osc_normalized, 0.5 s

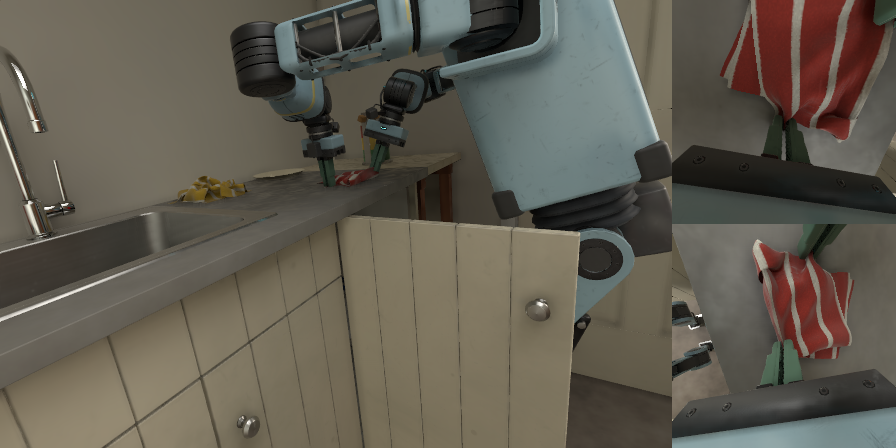R 384 -60 943, 33 21 -92, 94 -4 33, 3. L 464 63 924, 1 -10 -99, -99 13 -2, 7. Base. Camera -75 843 1064, 55 -80 -26, -84 -53 -12

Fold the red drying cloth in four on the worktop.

[0.000, 0.000, 0.000, 0.000, 0.000, 0.000, 0.99, -0.002, -0.005, 0.039, 0.000, 0.000, 0.000, 0.88, 0.000, 0.000, 0.000]
